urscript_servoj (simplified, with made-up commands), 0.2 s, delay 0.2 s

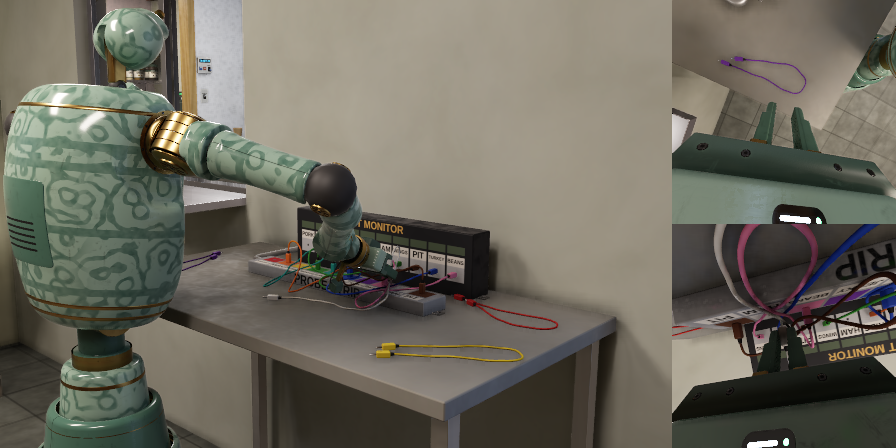R joints 63 72 -92 115 4 -50 -69, 532 -358 894, 86 0 -50, 0 100 0, 11. L joints 81 88 -59 120 145 -111 -7, 369 368 1084, 7 -29 -96, -97 -23 0, 23. Torso joints 329. Base. Camera -766 -1448 1311, 71 69 -18, 70 -72 0
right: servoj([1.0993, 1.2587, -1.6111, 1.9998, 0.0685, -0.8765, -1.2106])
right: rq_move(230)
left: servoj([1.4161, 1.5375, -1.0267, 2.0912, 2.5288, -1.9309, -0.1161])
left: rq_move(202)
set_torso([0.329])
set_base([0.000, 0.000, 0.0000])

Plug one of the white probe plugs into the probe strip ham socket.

right: servoj([1.1291, 1.2523, -1.6060, 1.9083, 0.0777, -0.7708, -1.2636])
right: rq_move(255)
